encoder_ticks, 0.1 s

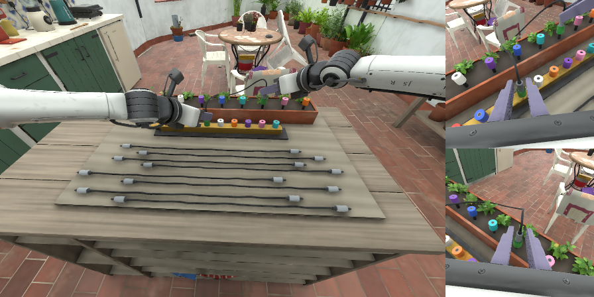R joints 107 40 -116 83 -100 24 30, 724 -161 144, 74 37 -56, 45 -89 -1, 25. L joints 100 37 -111 102 -137 36 67, 640 62 97, 72 -40 -57, -49 -87 -1, 25. Torso joints 323. Base. Head 0 46. Camera 150 0 434, 70 0 -72, 0 -100 0
3260,2500,732,2990,913,2319,2385,25,3185,2471,788,3213,486,2453,2807,25,323,0,0,2048,2048,2569

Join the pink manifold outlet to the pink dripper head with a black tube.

3274,2528,730,3031,892,2330,2406,25,3197,2494,791,3248,490,2468,2805,25,323,0,0,2048,2049,2569
